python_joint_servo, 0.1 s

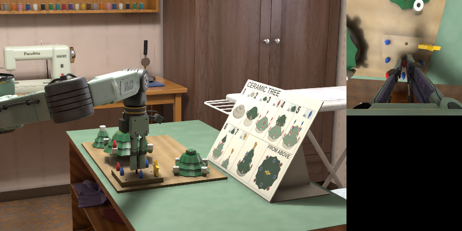R joints 74 103 -84 124 -76 87 51, 615 -70 58, 0 0 -100, -1 -100 0, 10. Torso joints 586. Base. Camera 61 -1482 535, 42 88 -22, 90 -43 0
arm.servo_j([1.285, 1.806, -1.470, 2.156, -1.322, 1.521, 0.891])
arm.gripper.move(0.010)
torso.move(0.586)
base.move(0.000, 0.000, 0.000)

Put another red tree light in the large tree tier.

arm.servo_j([1.234, 1.845, -1.434, 2.107, -1.268, 1.543, 0.960])
arm.gripper.move(0.000)
